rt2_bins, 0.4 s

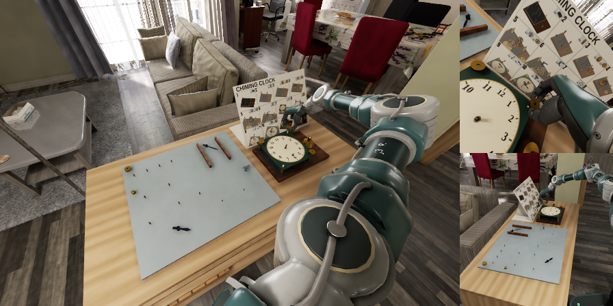R 331 -749 108, -1 1 -100, 97 -25 -1, 19, tips 14 29 124, 24 62 125, 6 63 126, -10 43 56, -22 41 51. Base. Head -49 47. Camera 103 -67 644, 45 -51 -74, -75 -66 0

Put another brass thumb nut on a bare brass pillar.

0 128 127 127 128 128 128 246 128 128 128 128 128 128 128 128 128 128 128 128 128 128 128 128 128 128 128 128
